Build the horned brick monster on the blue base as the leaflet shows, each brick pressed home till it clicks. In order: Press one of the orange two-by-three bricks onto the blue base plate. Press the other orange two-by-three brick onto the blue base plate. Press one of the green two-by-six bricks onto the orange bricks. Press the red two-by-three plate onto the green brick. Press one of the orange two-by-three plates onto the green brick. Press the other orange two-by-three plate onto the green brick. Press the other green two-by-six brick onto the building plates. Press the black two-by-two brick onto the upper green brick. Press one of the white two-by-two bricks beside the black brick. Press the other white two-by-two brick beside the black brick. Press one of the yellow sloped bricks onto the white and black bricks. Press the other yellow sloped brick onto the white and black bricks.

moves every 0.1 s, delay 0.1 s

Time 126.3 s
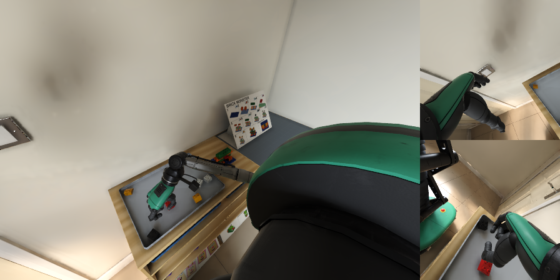C538 R458643315501600501434501425012t518528606i517566608m506544574r490540566l479539560e549594314 L404531302499600500570500428096t515512623i521394624m504394625r487393622l472396602e395538224 E455537

R481527474499482500500
R490526487499487500500
R498519497500493501500
R501511500500497501500
R501505500
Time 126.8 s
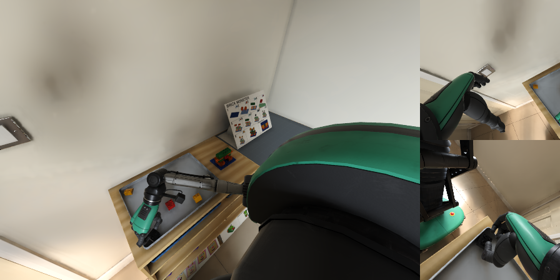C538 R452655306500600500455500411012t518528606i517566608m506544574r490540566l479539560e539597311 L404532302499600500570500428096t515512623i521394624m504394625r487393622l472396602e395538224 E455537

hold
hold
hold
hold
R499502502500501500500
R497504504
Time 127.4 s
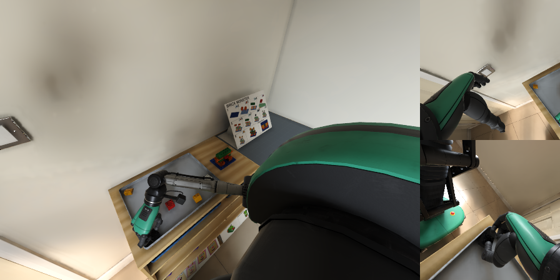C538 R452655306500600500455500411012t518528606i517566608m506544574r490540566l479539560e539597311 L404532302499600500570500428096t515512623i521394624m504394625r487393622l472396602e395538224 E455537

R497505503501501500500
R499505501
R501505500
R500504500
R500503500
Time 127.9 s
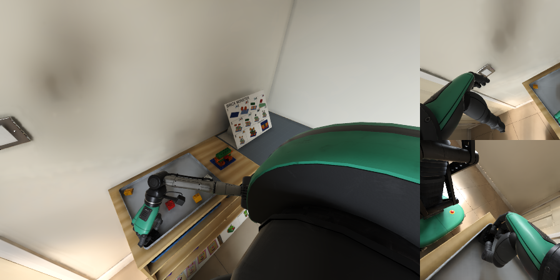C538 R451658307500600500454500411012t518528606i517566608m506544574r490540566l479539560e538597311 L404532302499600500570500428096t515512623i521394624m504394625r487393622l472396602e395538224 E455537

hold
hold
Rt500503500i500498501
Rt500505500i501496501
R500501500
Rt500503500i500501500
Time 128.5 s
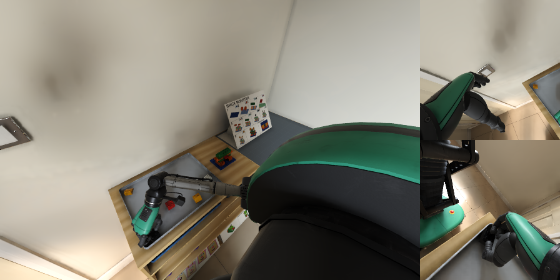C538 R451658307500600500454500411008t518531607i518564608m506544574r490540566l479539560e538597311 L404531302499600500570500428096t515512623i521394624m504394625r487393622l472396602e395538224 E455537

Rt500501499i500498499r500500499l500500499
Rt500504497i500495497m500500497r500500497l500500497
Rt501506497i501492497
Rt501506497m500500497r500500497l501500497
Rt501507497m500500497r500500497
Ri501492498m500500497r500500497l501501498
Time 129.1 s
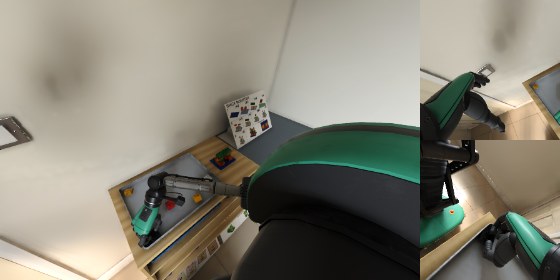C538 R451659307500600500454500411007t518531606i518563607m507544570r490540562l479540556e538597311 L404531302499600500570500428096t515512623i521394624m504394625r487393622l472396602e395538224 E455537

Rm500500497r500500497l500500498
hold
Rt501509496m500500497r500501497l500500498
R501500500
R501492500m500500497r500501498l500501498
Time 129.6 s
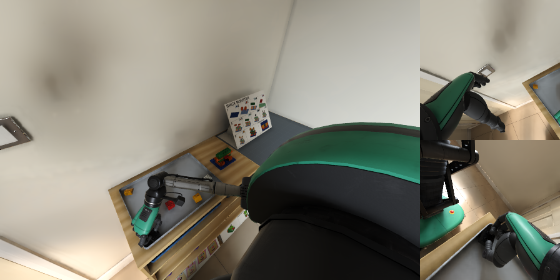C538 R451658307500600500454500411007t518531607i518562608m507544566r490541558l479540553e538597311 L404531302499600500570500428096t515512623i521394624m504394625r487393622l472396602e395538224 E455537

R502482501500501500500
R506468508500508500500i502491496m500501498r500501499l500501499
R512460516500517500500t500506498i501493497l500501499
R521466528500521500500t500505498i501494497r499501499
R527477538499522500500t500506497r499501499
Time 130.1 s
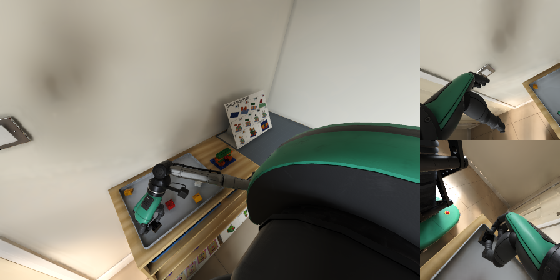C538 R456643314500600501437501423007t518531607i518562608m507545563r490542556l478542551e549594314 L404531302500600500570500428096t515512623i521394624m504394625r487393622l472396602e395538224 E455537

R530484543499523500500t500507496i501493496
R532488544499523500500t501508496i502492496
R532490544500523499500r500501500
R531491544500523499500
R531493544500523500500i501491495
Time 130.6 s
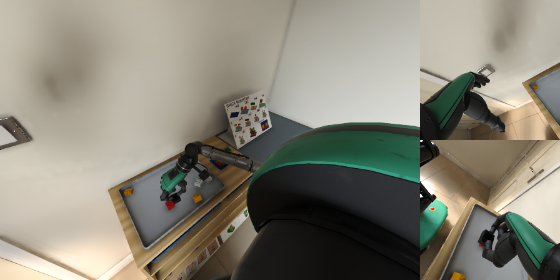C538 R473636337500600500410500456008t518531607i518562608m507545563r490543556l478542551e568586315 L404531302500600500570500428096t515512623i521394624m504394625r487393622l472396602e395538224 E455537

R532495545500523500500
R532497545500523500500
R532498545501523500500t500507497i501493496e518491495
R532499545501523499500
R532499545500523499500
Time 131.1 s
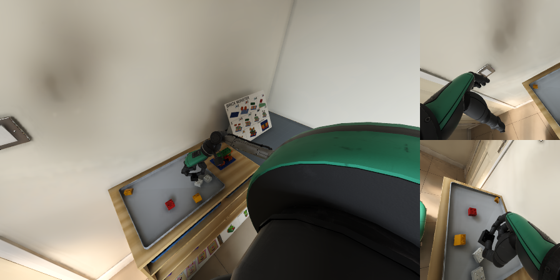C538 R491634362500600500400500499008t518531607i518562608m507545563r490543556l478542551e579579313 L404531302500600500570500428096t515512623i521394624m504394625r487393622l472396602e395538224 E455537

R531499545500522500500t500508497i501492496
R532500545501522500500
R532500545501523499500
R532499545501523499500
R531499545501523500500t501509496i502491496
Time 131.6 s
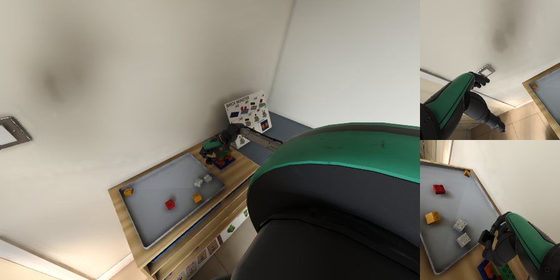C538 R509634386500600500408500540008t518531607i518562608m507545563r490543556l478542551e582577313 L404531302499600500570500428096t515512623i521394624m504394625r487393622l472396602e395538224 E455537

R531500545500523500500
R532501545500523499500
R530503543501522499500
R520509530501516499500
R510513515501510500500
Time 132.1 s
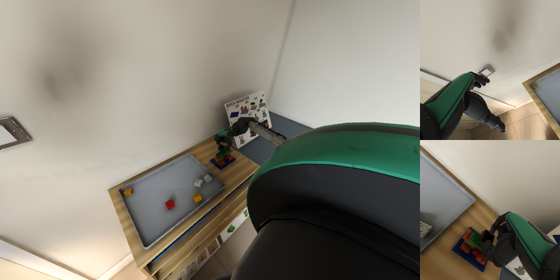C538 R525636408500600500431501572008t518531607i518562608m507545563r490543556l478542551e577576317 L404531302499600500570500428096t515512623i521394624m504394625r487393622l472396602e395538224 E455537

R503511505501505500500
R500506501t500507497i501493496
Rt500505498i501495497
Rt500504498
Ri501496497m500500501r500499501l501500501
